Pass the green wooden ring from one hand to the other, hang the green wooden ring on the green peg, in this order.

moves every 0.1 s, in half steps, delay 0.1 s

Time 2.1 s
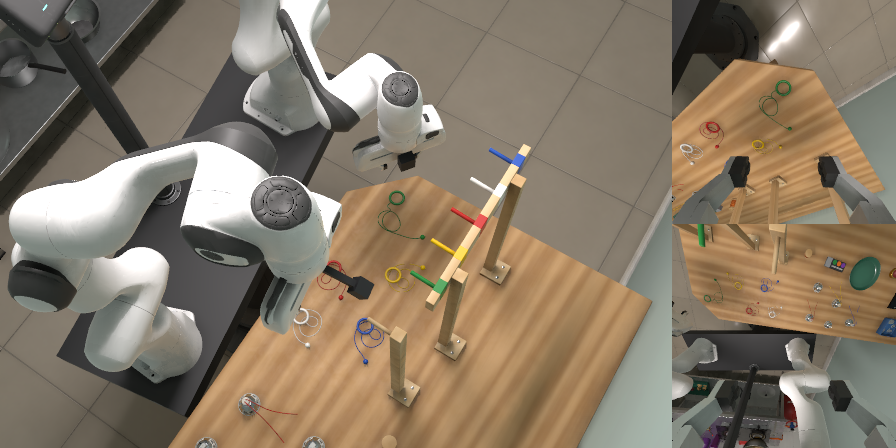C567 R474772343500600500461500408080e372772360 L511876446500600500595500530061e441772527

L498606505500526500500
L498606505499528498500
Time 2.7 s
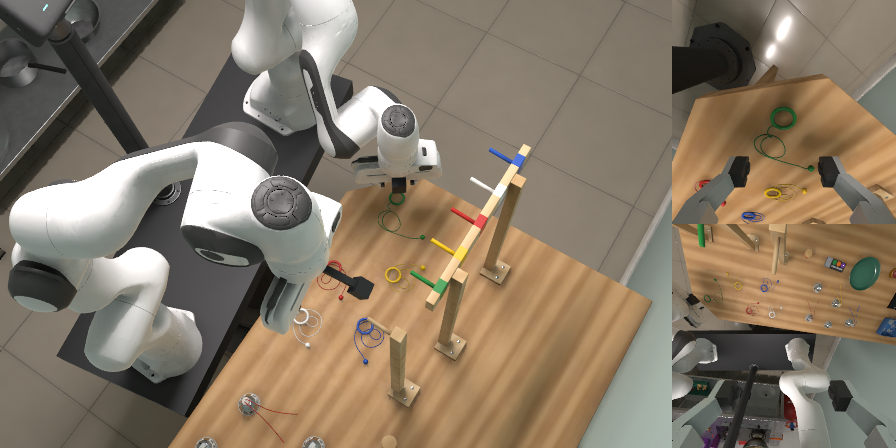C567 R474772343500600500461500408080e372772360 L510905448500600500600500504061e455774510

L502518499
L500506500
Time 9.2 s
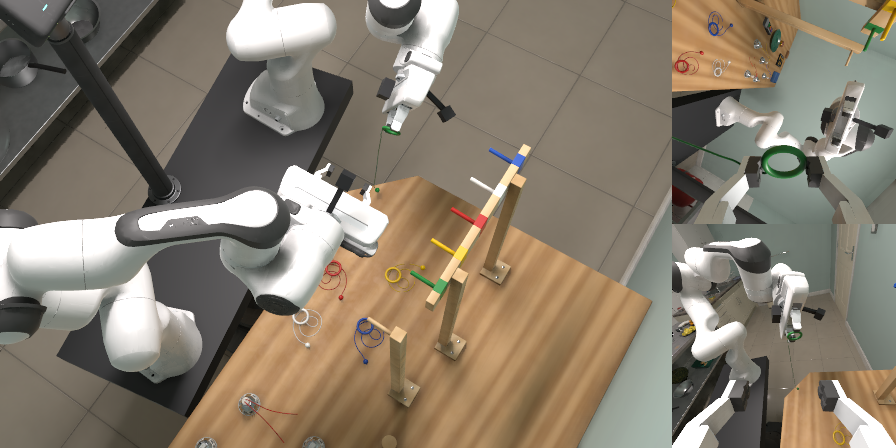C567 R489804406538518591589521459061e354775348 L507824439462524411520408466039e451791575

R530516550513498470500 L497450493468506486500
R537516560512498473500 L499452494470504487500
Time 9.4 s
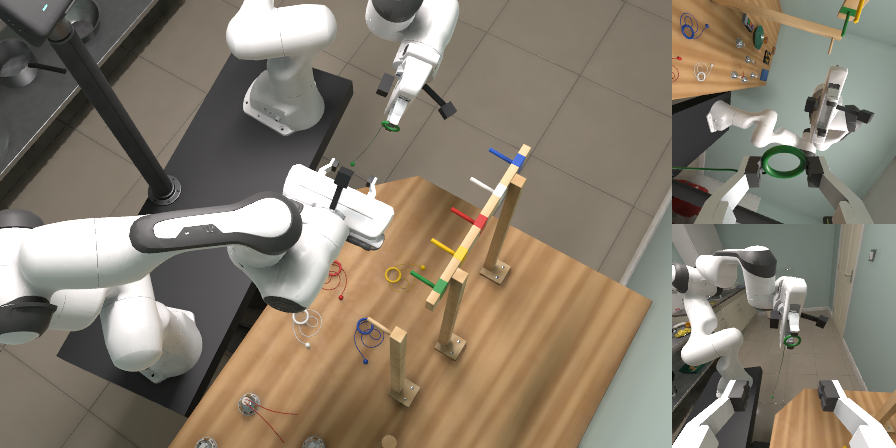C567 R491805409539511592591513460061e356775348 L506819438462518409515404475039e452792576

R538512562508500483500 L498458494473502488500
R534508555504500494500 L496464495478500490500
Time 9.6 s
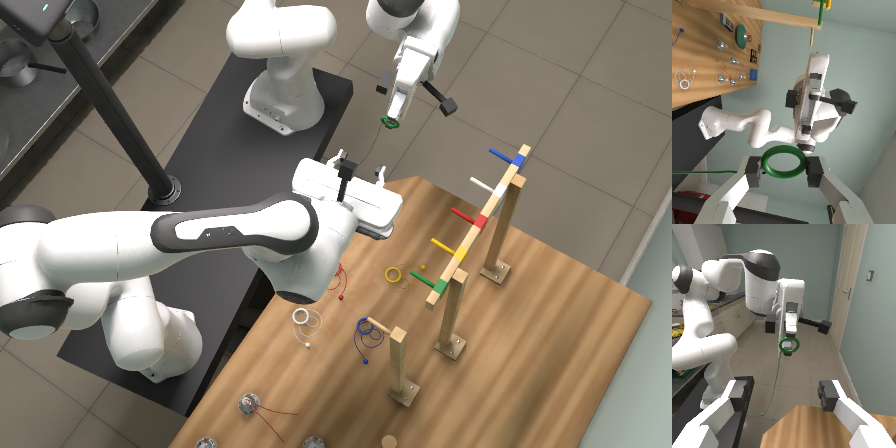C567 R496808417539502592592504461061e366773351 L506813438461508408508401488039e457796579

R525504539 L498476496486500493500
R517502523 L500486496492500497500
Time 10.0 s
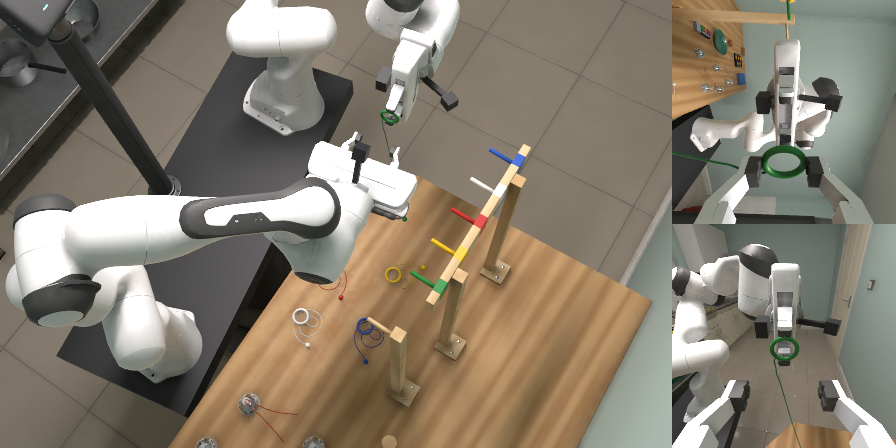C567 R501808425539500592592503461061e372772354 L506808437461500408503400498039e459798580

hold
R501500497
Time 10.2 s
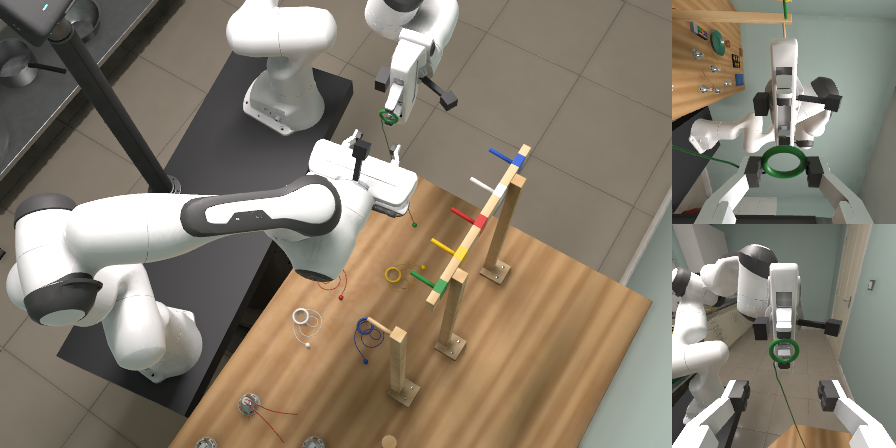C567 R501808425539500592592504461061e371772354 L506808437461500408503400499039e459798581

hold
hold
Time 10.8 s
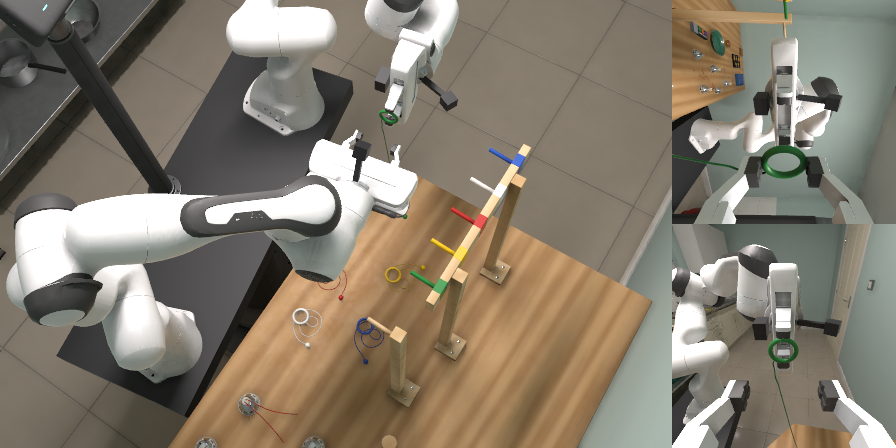C567 R501808425539500592592504461061e372772354 L506808437461500408503400499039e459798581

hold
R504500509
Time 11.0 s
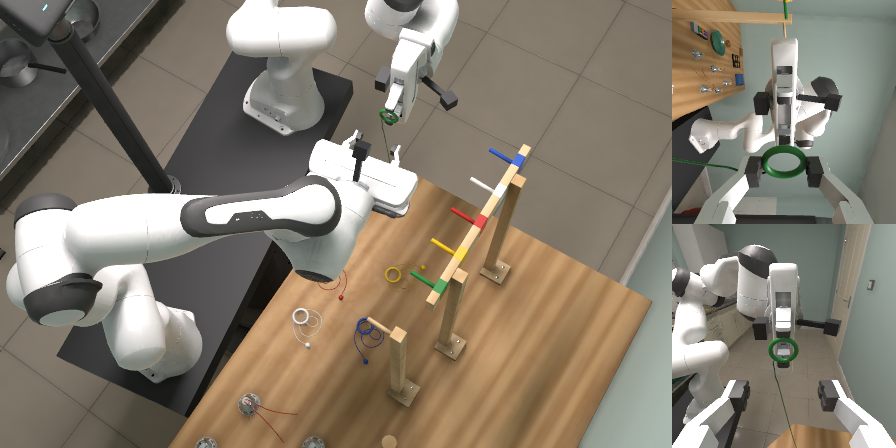C567 R501808425539500592592504461061e372772354 L506808437461500408503400499039e459798581

R509500520
R516500537
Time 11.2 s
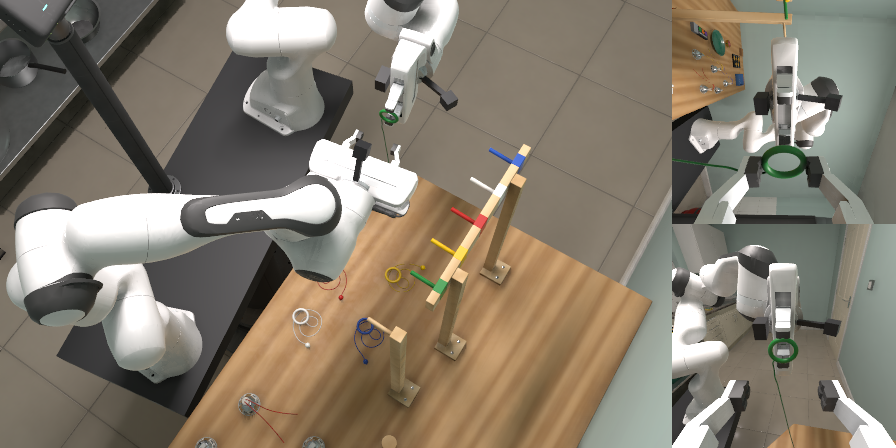C567 R501808426539500592592504461061e372772354 L506808437461500408503400499039e459798581

R520498548
R519500549
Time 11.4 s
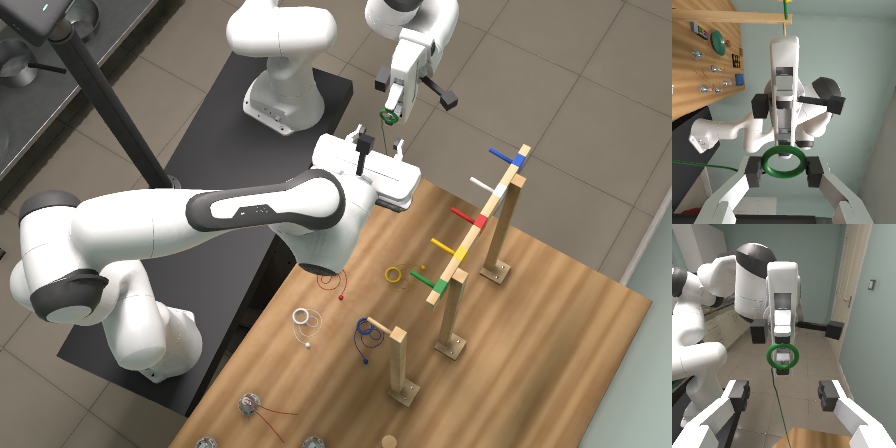C567 R503808429539500592592504461061e374772355 L506808437461500408503400499039e459798581

R515500539
R511500526
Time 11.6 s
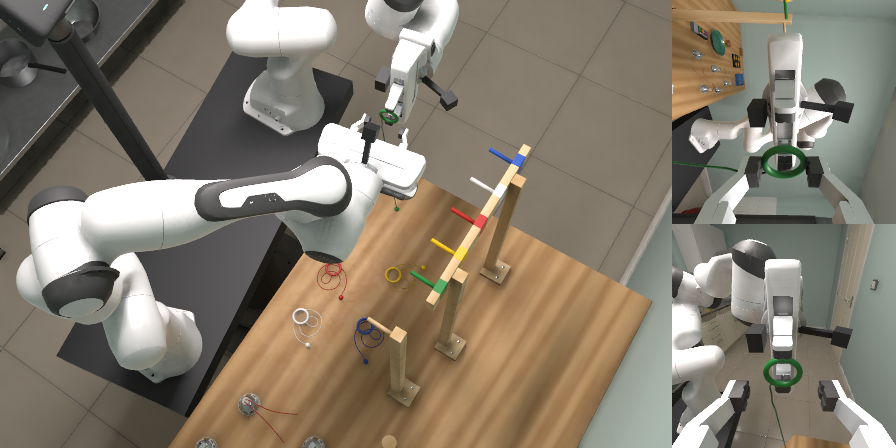C567 R505808435538500592592504462061e378772358 L506808437461500408503400499039e459798581

R508500518 L500500500
R504500509
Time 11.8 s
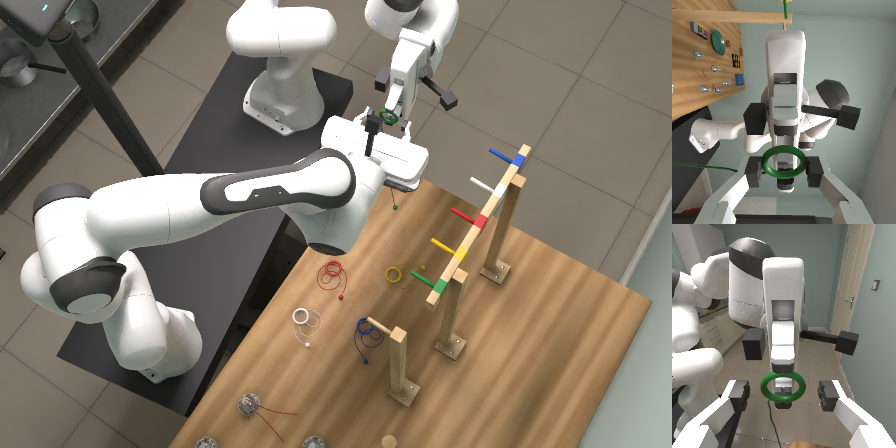C567 R507808439539500592592504461061e381773359 L506808437461500408503400499039e459798581

hold
hold
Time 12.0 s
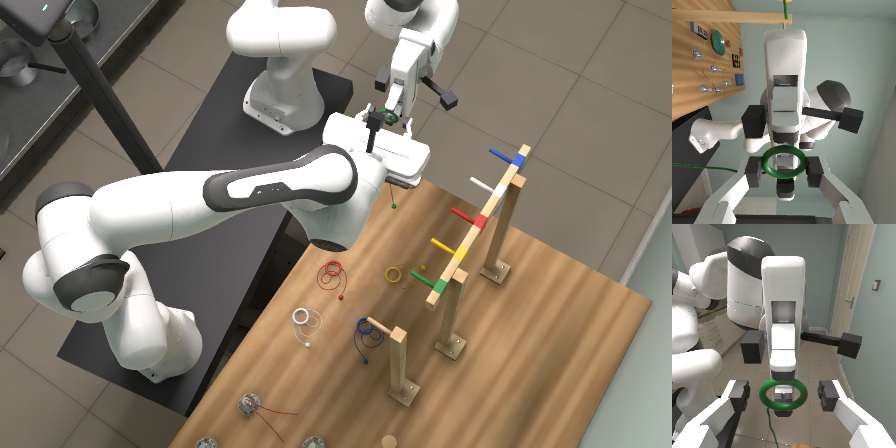C567 R507808439539500592592504461061e381773359 L506808437461500408503400499039e459798581

R500500500500502500460
R500500500500502500460
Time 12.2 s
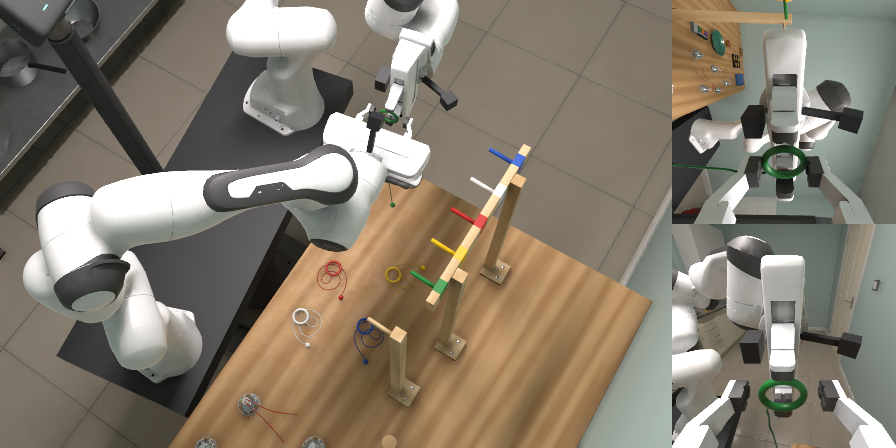C567 R507808439539500592592504461061e381773359 L506808437461500408503400499039e459798581

R500500500500500500460
hold
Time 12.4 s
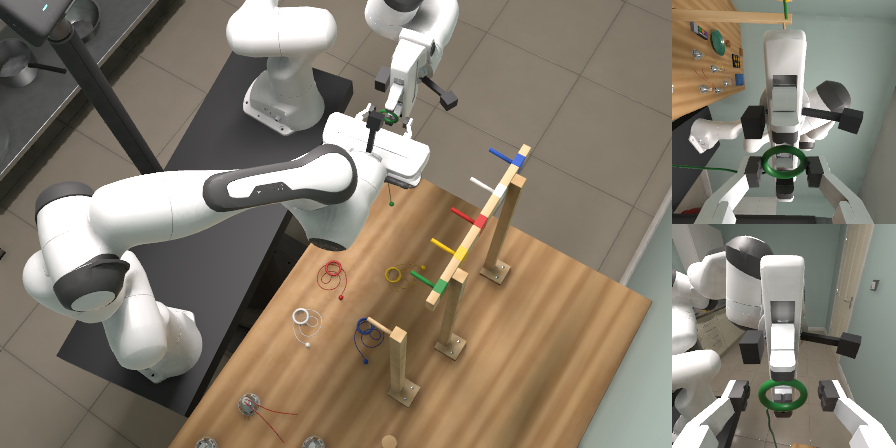C567 R507808440539500592592504461061e381773359 L506808437461500408503400499039e459798581

R500500500500500500460
R502500499500500500461
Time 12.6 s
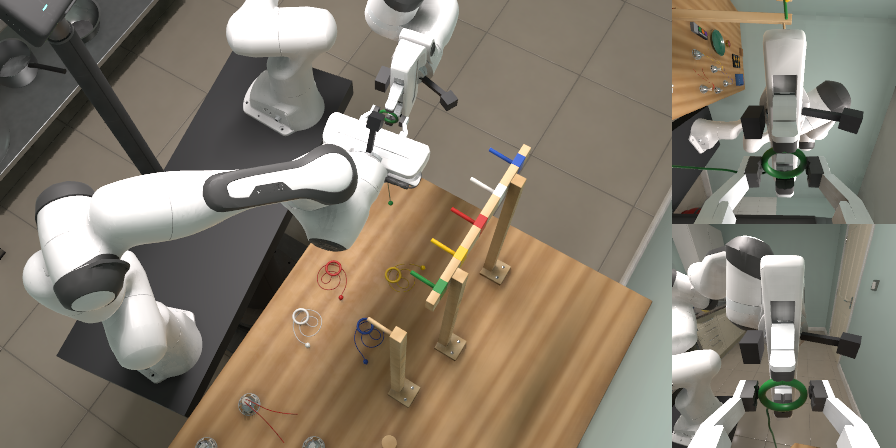C567 R507808440539500592592504461039e381773359 L506808437461500408503400499039e459798581

hold
hold
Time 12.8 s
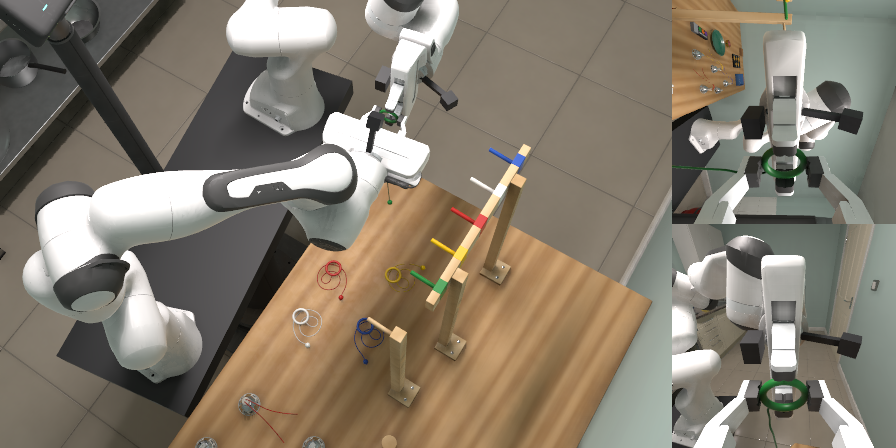C567 R507808440539500592592504461038e381773359 L506808437461500408503400499039e459798581

hold
hold
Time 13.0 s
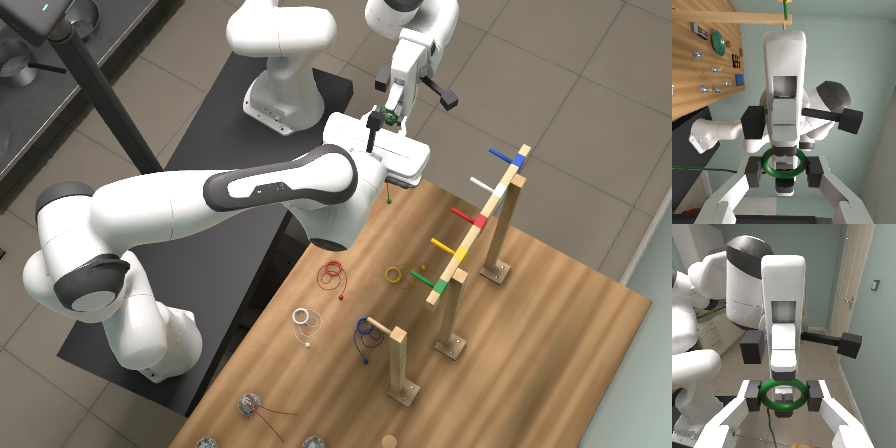C567 R507808440539500592592504461038e381773359 L506808437461500408503400499039e459798581

hold
hold
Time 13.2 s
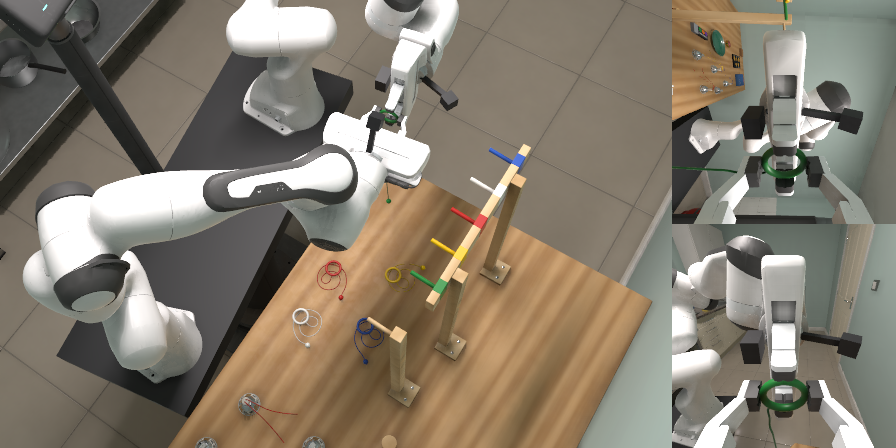C567 R507808440539500592592504461038e381773359 L506808437461500408503400499039e459798581

hold
L500500500500500500540
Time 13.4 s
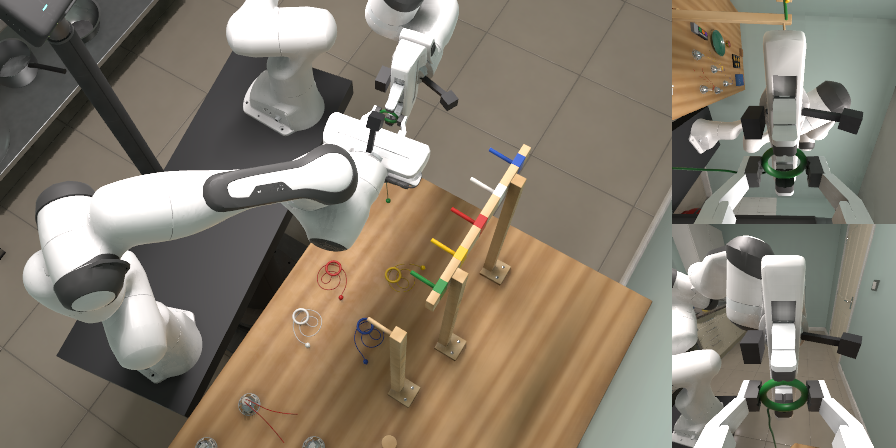C567 R507808440539500592592504461038e381773359 L506808437461500408503400499039e459798581

L500500500500500500540
L500500500500500500540
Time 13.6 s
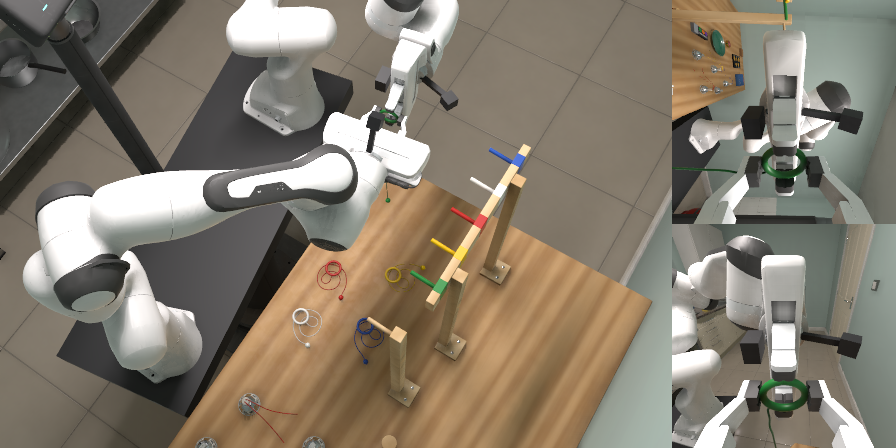C567 R507808440539500592592504461038e381773359 L506808437461500408503400499039e459798580

L498500501500500500540
L498500501500500500540
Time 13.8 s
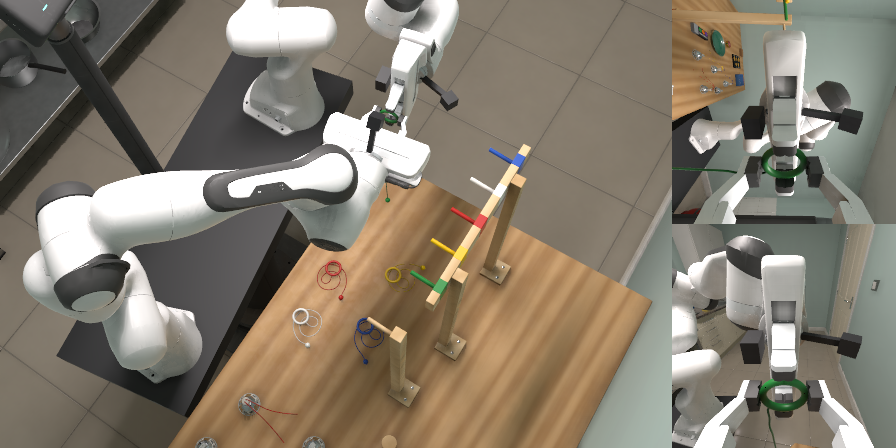C567 R507808439539500592592504461038e381773359 L506808437461500408503400499044e459798581

L500500500500500500525
hold
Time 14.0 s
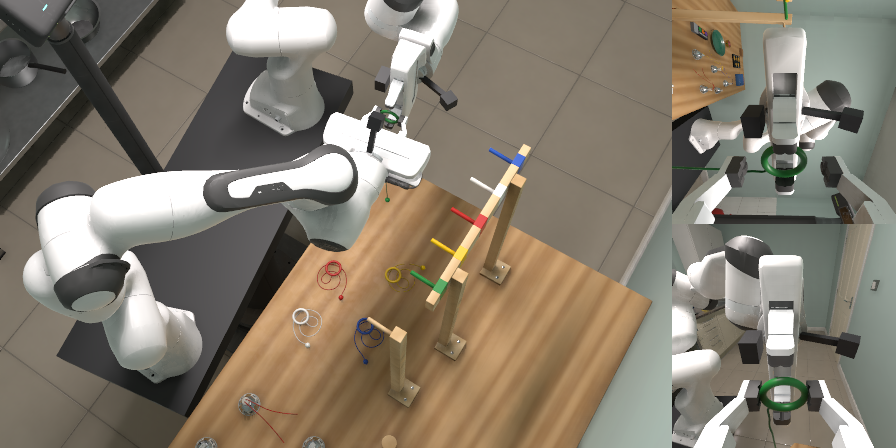C567 R507808439539500592592504461038e381773359 L506808437461500408503400499079e459798581

R497500499 L502500506
R495498493 L506500513
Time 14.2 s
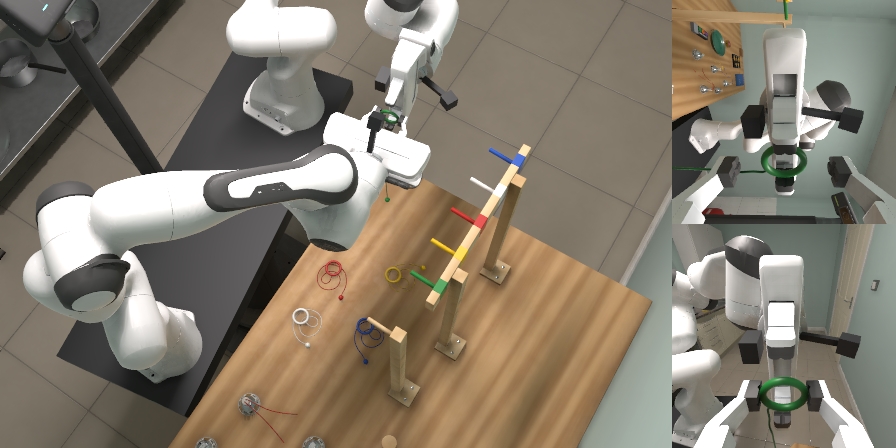C567 R507808439539500592592504461038e381773359 L506808437461500408503400499079e459798581

R494498487499504498500 L513500529
R497500482497510499500 L520500548
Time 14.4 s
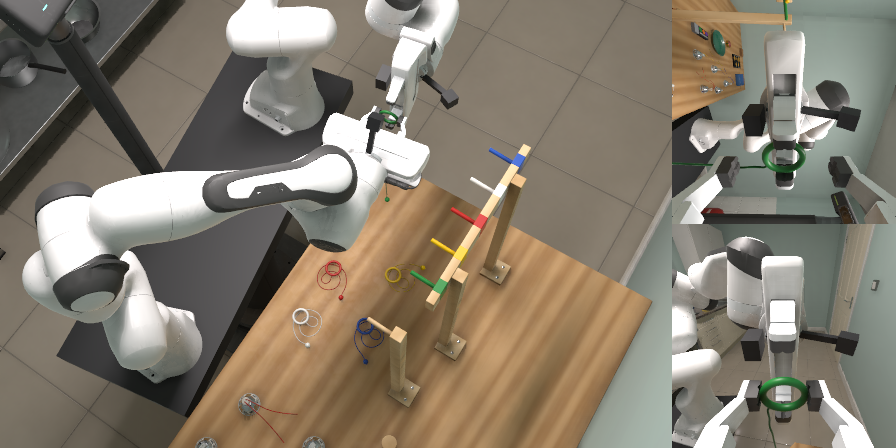C567 R506808438540500592592503461038e379772359 L506808439461500408503400499080e457799582

R495500478497518497500 L529500568
R493498473493526494500 L535500581
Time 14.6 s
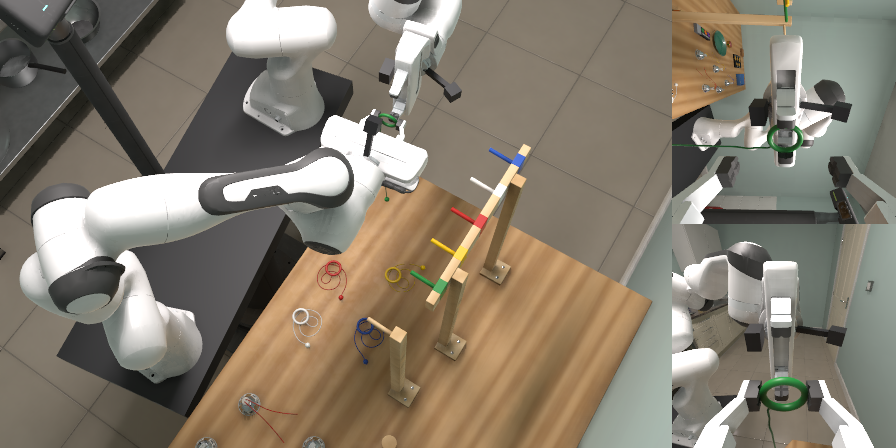C567 R506808436544501590590502456038e377772358 L509808445461500408503400499080e453801585

R490498467491530495500 L536500578
R491498463490532498500 L530498570
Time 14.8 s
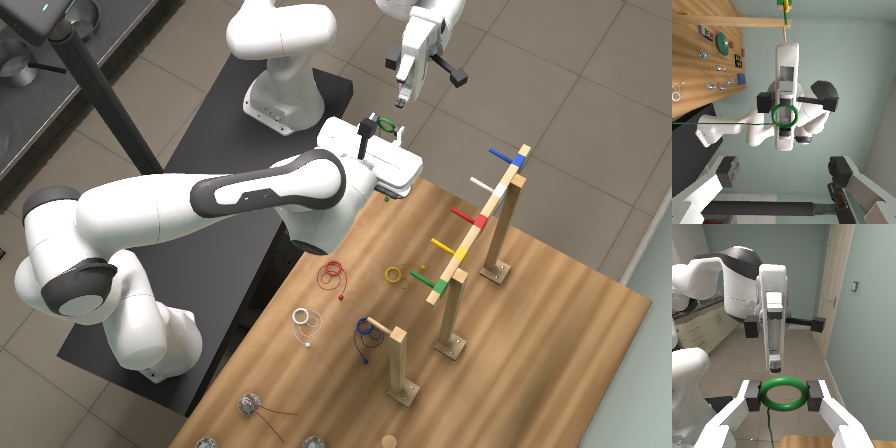C567 R505808433554502584584499446038e373772357 L513808454461500408503400499080e449804587

R492498456490534498500 L521500550
R488498451489534496500 L513500531
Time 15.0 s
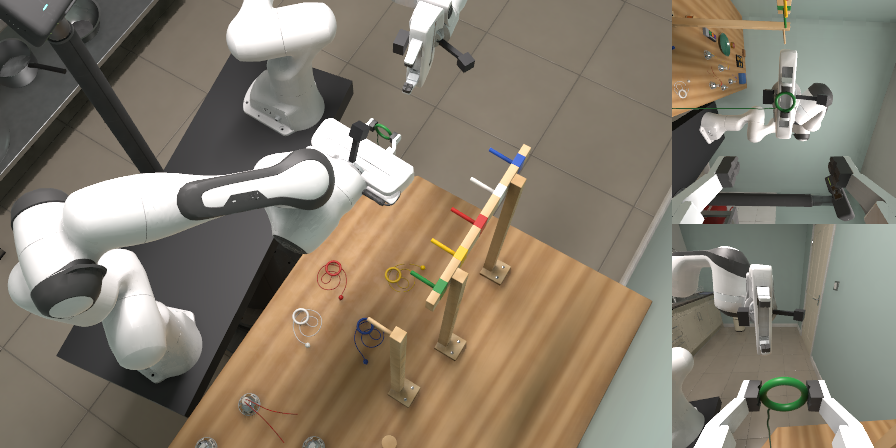C567 R504808428564504577577496436038e369772356 L516808461461500408503400499080e446805588

R486498447489534496500 L509500516
R487498440488534498500
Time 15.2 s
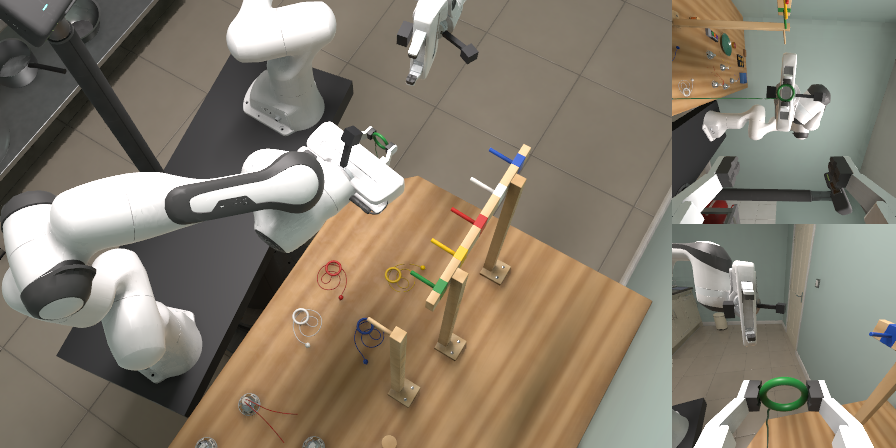C567 R503807422574505567567492427038e364773356 L517808464461500408503400499080e445805589

R488498437488532498500e466504502
R490498435488532498500
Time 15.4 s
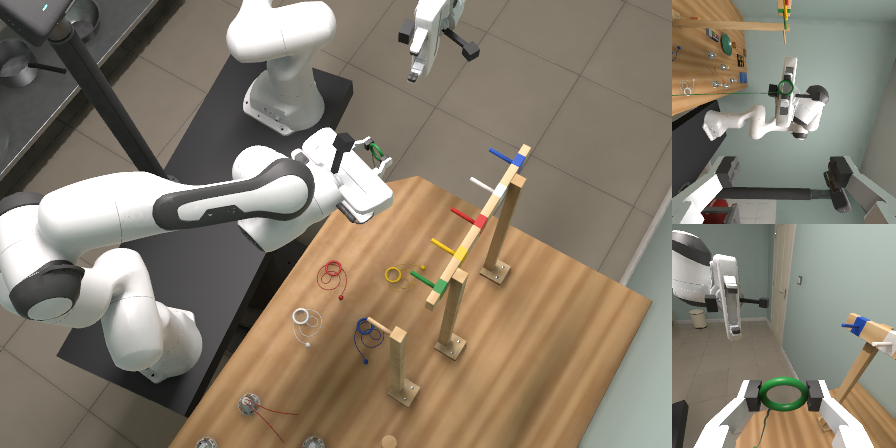C567 R502807417580507560560489421038e362773356 L518808465461500408503400499080e445805589

R490498437488532498500
R491496439488532498500e461510551
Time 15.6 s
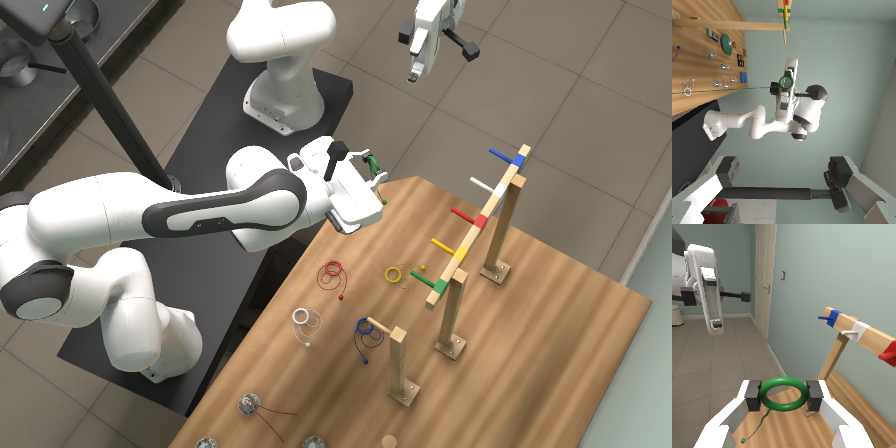C567 R500807408588509546547483413038e356774359 L517808464461500408503400499080e446805589

R496496434489534500500e462516575
R498496435489534500500e467522595
